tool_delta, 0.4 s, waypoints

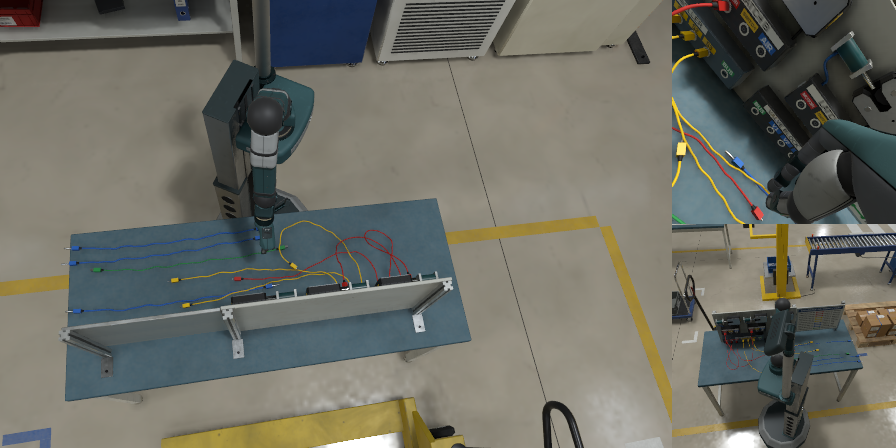R -63 1690 591, -17 98 10, 17 13 -98, 0, tips 13 38 124, 19 51 126, 7 43 74. Base. Camera 2802, 10 92 37, 99 -11 0

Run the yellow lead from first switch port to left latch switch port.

R518509542487528539501t501500500i497505500m500500500 B500500500
